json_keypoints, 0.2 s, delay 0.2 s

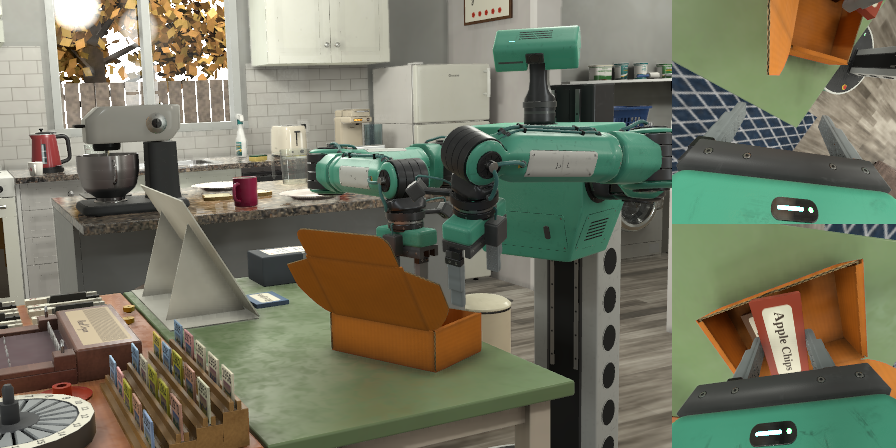R 624 76 104, -1 0 -100, 8 100 0, 54. L 724 298 176, -29 -19 -94, -95 -8 31, 99. Base. Camera 1753 1032 457, -70 -70 -15, -70 71 -4
{"right": {"points": [625.3, 75.4, 224.1, 620.8, 38.6, 104.1, 626.5, 112.4, 104.1]}, "left": {"points": [759.3, 320.6, 288.5, 667.9, 293.2, 194.4, 780.8, 302.2, 157.5]}, "base": [0.0, 0.0, 0.000]}

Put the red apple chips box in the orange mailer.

{"right": {"points": [641.2, 110.6, 222.6, 642.2, 75.4, 102.2, 637.6, 148.4, 103.0]}, "left": {"points": [759.2, 320.5, 288.3, 667.8, 293.1, 194.3, 780.7, 302.2, 157.4]}, "base": [0.1, 0.0, 0.000]}
